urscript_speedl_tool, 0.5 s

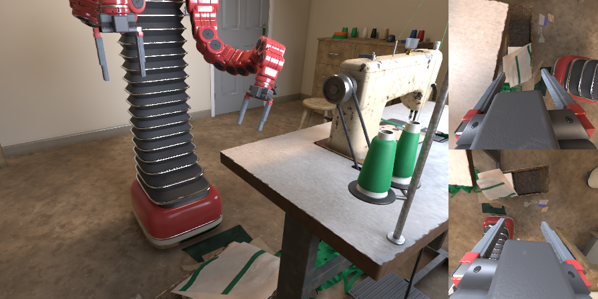R -253 134 738, 0 100 0, -85 0 -53, 80. L 92 360 978, -32 90 -31, -75 -5 66, 80. Camera 1154, 0 43 90, 100 0 0

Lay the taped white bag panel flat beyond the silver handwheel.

speedl(in_tool([0.000, 0.000, 0.000, 0.00, 0.00, 0.00]), a=5) # right
rq_move(0) # right
speedl(in_tool([-0.007, 0.038, 0.014, -0.04, -0.10, 0.23]), a=5) # left
rq_move(0) # left
